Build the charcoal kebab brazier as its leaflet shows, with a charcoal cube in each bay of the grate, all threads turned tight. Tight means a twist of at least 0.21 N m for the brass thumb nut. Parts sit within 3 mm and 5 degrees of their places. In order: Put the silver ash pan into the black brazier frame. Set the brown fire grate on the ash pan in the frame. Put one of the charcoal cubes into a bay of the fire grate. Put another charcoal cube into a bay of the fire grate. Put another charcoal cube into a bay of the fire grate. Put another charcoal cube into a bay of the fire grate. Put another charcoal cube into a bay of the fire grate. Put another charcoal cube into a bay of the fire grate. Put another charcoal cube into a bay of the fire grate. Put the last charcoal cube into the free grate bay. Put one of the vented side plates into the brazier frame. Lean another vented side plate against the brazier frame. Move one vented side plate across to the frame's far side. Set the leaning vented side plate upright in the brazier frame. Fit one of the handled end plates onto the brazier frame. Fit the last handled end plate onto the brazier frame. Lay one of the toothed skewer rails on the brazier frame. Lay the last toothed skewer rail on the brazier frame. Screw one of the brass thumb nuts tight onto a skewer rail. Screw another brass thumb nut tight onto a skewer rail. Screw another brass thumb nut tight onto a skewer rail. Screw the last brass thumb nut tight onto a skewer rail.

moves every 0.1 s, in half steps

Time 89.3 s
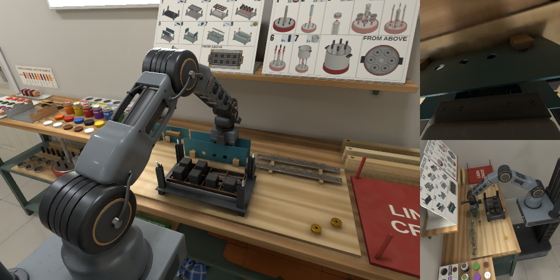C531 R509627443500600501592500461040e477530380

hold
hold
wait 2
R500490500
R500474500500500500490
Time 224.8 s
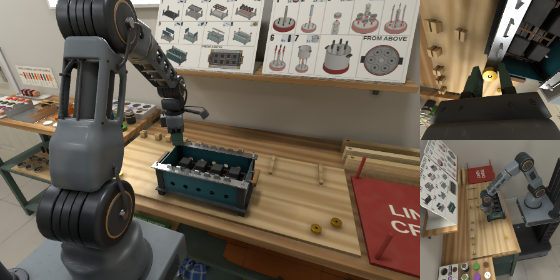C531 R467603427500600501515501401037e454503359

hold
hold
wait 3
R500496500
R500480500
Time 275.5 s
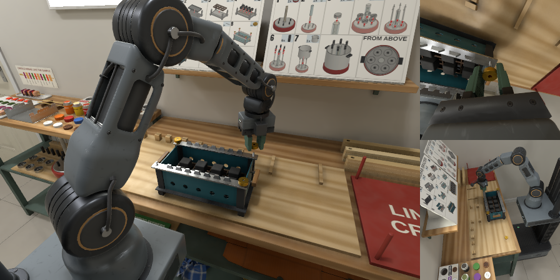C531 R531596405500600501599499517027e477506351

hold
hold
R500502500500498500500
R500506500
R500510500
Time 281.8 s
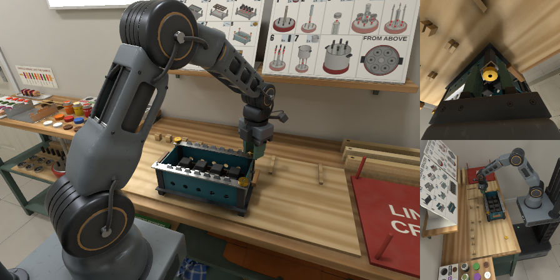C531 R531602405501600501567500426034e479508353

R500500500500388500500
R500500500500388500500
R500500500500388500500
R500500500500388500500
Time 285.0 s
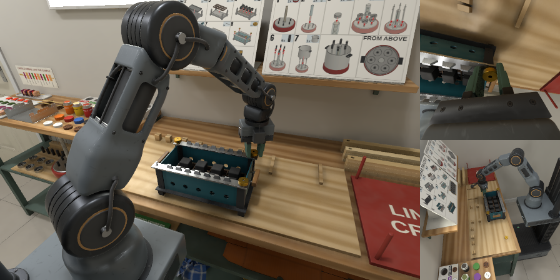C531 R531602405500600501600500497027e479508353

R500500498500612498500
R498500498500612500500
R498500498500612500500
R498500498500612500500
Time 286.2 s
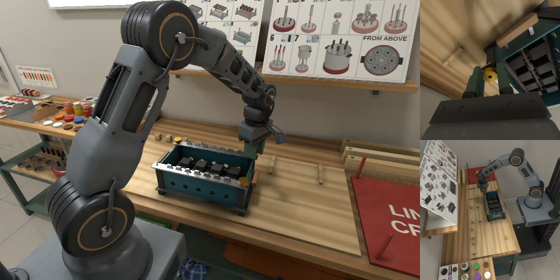C531 R531602404501600500426501432027e479508353

R498500502500612500500
R498500502500612500500
R498500502500610500500
R498500502500610500500
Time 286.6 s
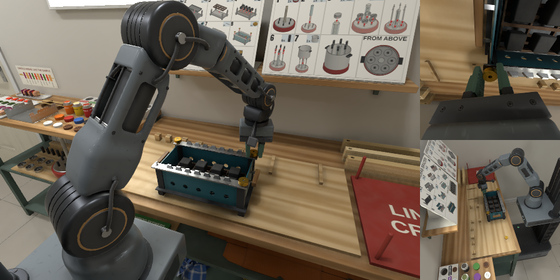C531 R531602404500600500402500517027e479508353

R498500502500606500500
R500500502500568500500
hold
hold
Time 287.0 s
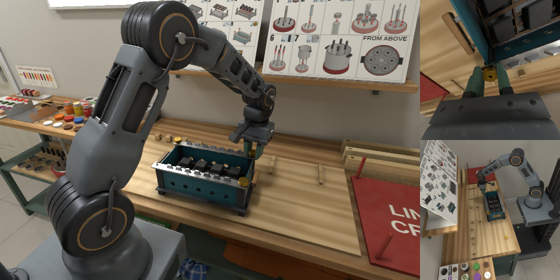C531 R531602404500600500416500555027e479508353

hold
R500498502500498500510
R500498502500496500507
R500498502500488500500
R500498502500474500500
R500498502500440500500
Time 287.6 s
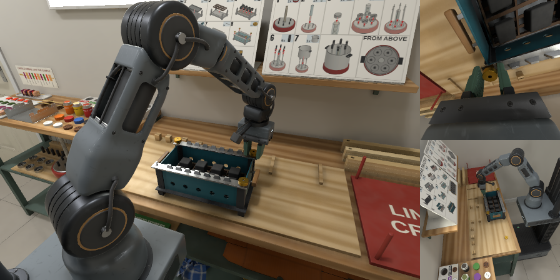C531 R531602404500600500412500547034e479508353

R500500500500406500500
R500500500500390500500
R500500500500388500500
R500500500500388500500
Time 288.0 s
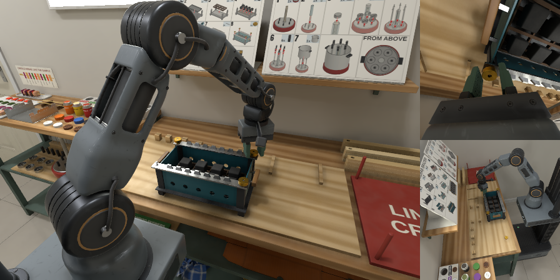C531 R531602405500600500401500485034e479508353

R500500500500388500500
R500500500500390500500
R500500500500388500500
R500500500500388500500
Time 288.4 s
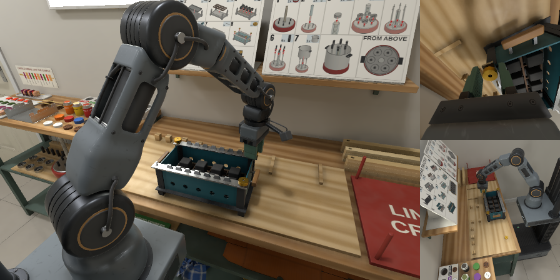C531 R531602405501600501453501412034e479508353

R500500498500388502500
R500500498500390502500
R500500500500388500500
R500500502500388500500
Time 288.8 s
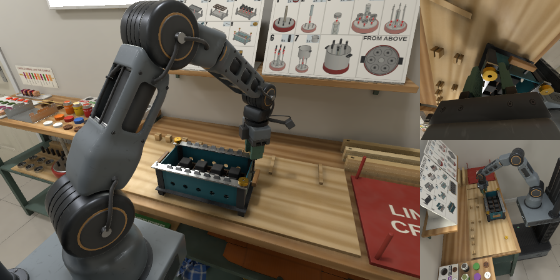C531 R531602404500600501532501405034e479508353

R500500500500388500500
R500500500500388500500
R500500500500388500500
R500500500500388500500
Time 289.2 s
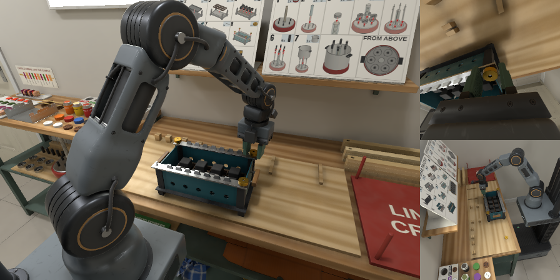C531 R531602405500600501591500459034e479508353

R500500500500388500500
R500500500500390500500
R500500500500388500500
R500500500500388500500
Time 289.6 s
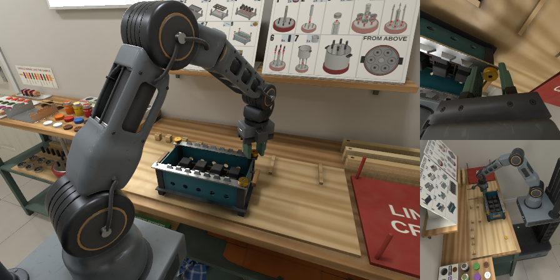C531 R531602405500600501592500539034e479508353

R500500500500388500500
R500500500500388500500
R500500500500388500500
R500500500500388500500
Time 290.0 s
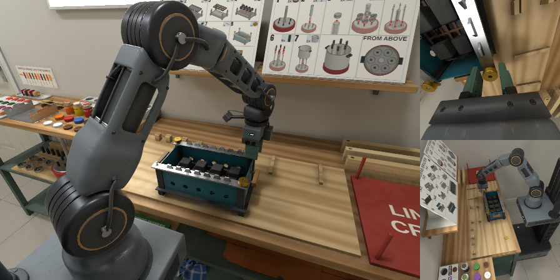C531 R531602404500600500534500594034e479508353

R500500500500388500500
R500500500500390500500
R500500500500396500500
R500500500500434500500
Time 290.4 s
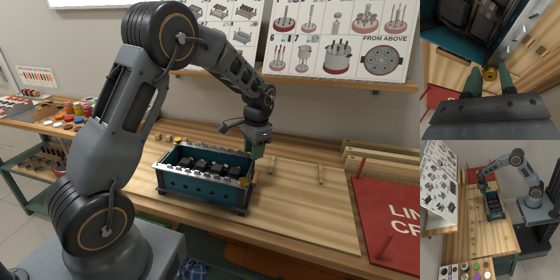C531 R531602404500600500456500590034e479508353

hold
R500500500500496500500
hold
hold
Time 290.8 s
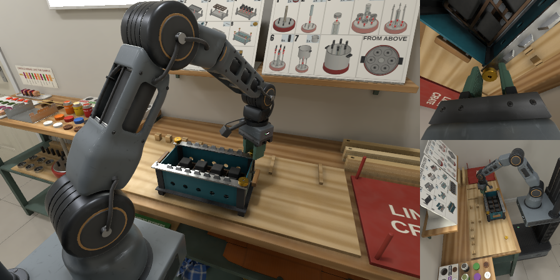C531 R531602405500600500446500584034e479508353

R500500500500502500482
R500500500500504500500
R500498500500512500500
R500498500500526500500
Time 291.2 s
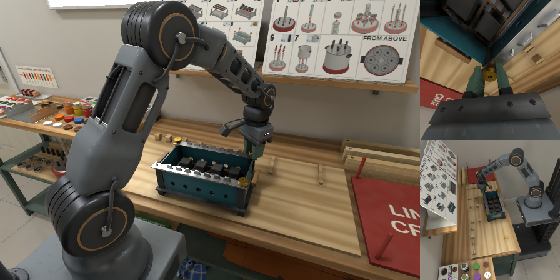C531 R531602404500600500451500587026e479508353

R500500500502560500500
R500500500502592500500
R500500500500608500500
R500500500500612500500
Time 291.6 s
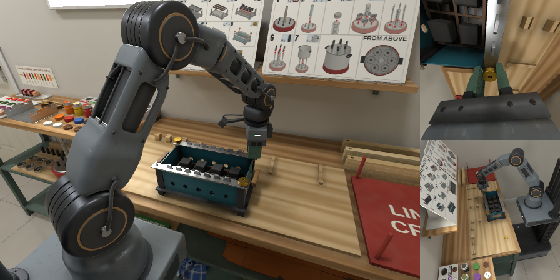C531 R531602404500600501516499599025e479508353

R500500500500612500500
R500500500500612500500
R500500500500612500500
R500500500500612500500
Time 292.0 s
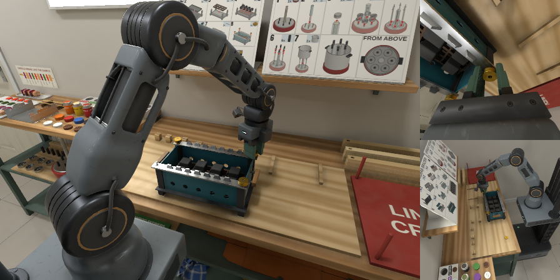C531 R531602405500600501583499556025e479508353

R500500500500612500500
R500500500500614500500
R500500500500612500500
R498500500500612500500
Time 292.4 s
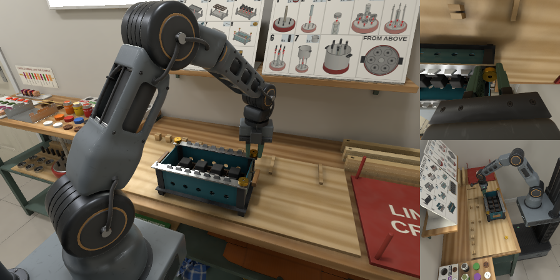C531 R531602405500600501597500477025e479508353

R498500500500612500500
R498500500500612500500
R498500500500614500500
R498500500500612500500
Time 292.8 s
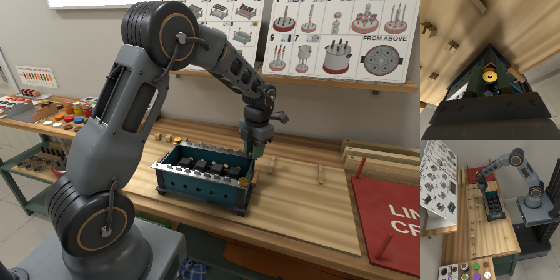C531 R531602405500600501548501412025e479508353

R498500500500612500500
R498500500500610500500
R498500500500612500500
R498500500500612500500
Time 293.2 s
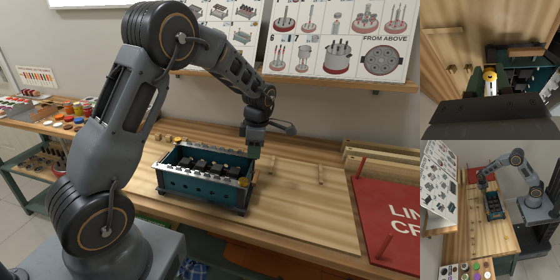C531 R531602404500600501469501405025e479508353

R498500500500612500500
R498500500500612500500
R498500500500612500500
R498500500500612500500
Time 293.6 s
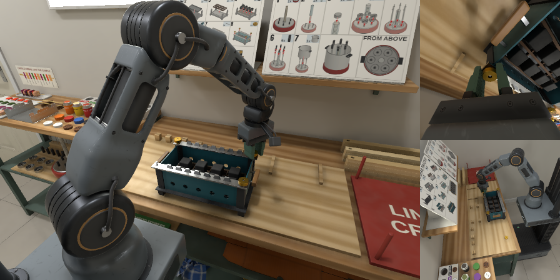C531 R531603404501600501409501458025e479508353

R498500500500610500500
R498500500500612500500
R498500502500612500500
R498500502500604500500
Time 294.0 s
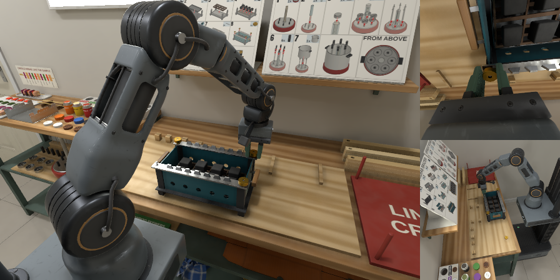C531 R531603404501600501407500537025e479508353

R498498502500566500500
R500498500500526500500
hold
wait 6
R500496502500498500510
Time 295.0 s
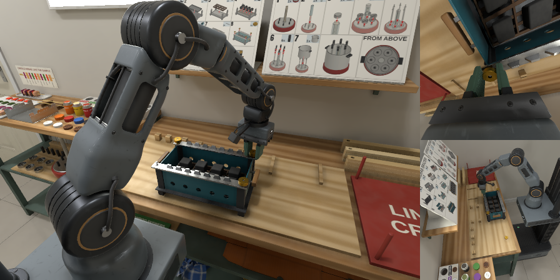C531 R531603404501600501417500555025e479508353

R500496502500496500508
R500496502500488500500
R500496500500474500500
R500500498500440500500
